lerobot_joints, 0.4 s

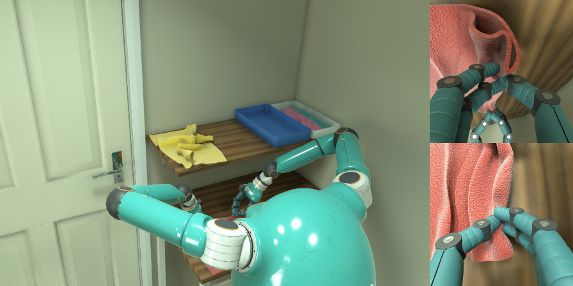R joints 87 68 -99 112 89 -27 62, 457 -129 73, 23 50 -83, 97 -9 21, 0, tips 0 -9 144, 12 -1 145, -12 8 147. L joints 88 51 -93 103 -100 37 68, 479 27 73, 22 -47 -86, 96 -6 28, 0, tips 0 6 146, 12 -10 147, -12 -1 146. Torso joints 484. Base. Camera -599 680 1069, 74 -49 -46, -53 -85 4
{"right_j1.pos": 86.6, "right_j2.pos": 67.8, "right_j3.pos": -99.4, "right_j4.pos": 111.7, "right_j5.pos": 88.7, "right_j6.pos": -27.4, "right_j7.pos": 61.6, "right_grip.pos": 0, "right_thumb_x.pos": 0.0, "right_thumb_y.pos": -9.0, "right_thumb_z.pos": 144.3, "right_index_x.pos": 11.5, "right_index_y.pos": -0.8, "right_index_z.pos": 144.5, "right_middle_x.pos": -11.5, "right_middle_y.pos": 7.7, "right_middle_z.pos": 147.4, "left_j1.pos": 87.8, "left_j2.pos": 50.6, "left_j3.pos": -93.4, "left_j4.pos": 103.4, "left_j5.pos": -100.0, "left_j6.pos": 36.6, "left_j7.pos": 67.8, "left_grip.pos": 0, "left_thumb_x.pos": 0.0, "left_thumb_y.pos": 5.6, "left_thumb_z.pos": 146.4, "left_index_x.pos": 11.5, "left_index_y.pos": -10.0, "left_index_z.pos": 146.9, "left_middle_x.pos": -11.5, "left_middle_y.pos": -1.3, "left_middle_z.pos": 145.7, "t1.pos": 484.4, "forward.pos": 0.0, "left.pos": 0.0, "turn_left.pos": 0.0}

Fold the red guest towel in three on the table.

{"right_j1.pos": 93.4, "right_j2.pos": 72.3, "right_j3.pos": -100.5, "right_j4.pos": 121.6, "right_j5.pos": 79.8, "right_j6.pos": -32.0, "right_j7.pos": 73.3, "right_grip.pos": 0, "right_thumb_x.pos": 0.0, "right_thumb_y.pos": -3.1, "right_thumb_z.pos": 141.5, "right_index_x.pos": 11.5, "right_index_y.pos": -2.7, "right_index_z.pos": 143.6, "right_middle_x.pos": -11.5, "right_middle_y.pos": -1.2, "right_middle_z.pos": 143.5, "left_j1.pos": 91.5, "left_j2.pos": 55.3, "left_j3.pos": -92.0, "left_j4.pos": 115.5, "left_j5.pos": -109.7, "left_j6.pos": 41.5, "left_j7.pos": 80.7, "left_grip.pos": 0, "left_thumb_x.pos": 0.0, "left_thumb_y.pos": -5.1, "left_thumb_z.pos": 141.3, "left_index_x.pos": 11.5, "left_index_y.pos": -0.5, "left_index_z.pos": 143.6, "left_middle_x.pos": -11.5, "left_middle_y.pos": 3.5, "left_middle_z.pos": 144.1, "t1.pos": 484.5, "forward.pos": 0.0, "left.pos": 0.0, "turn_left.pos": 0.0}
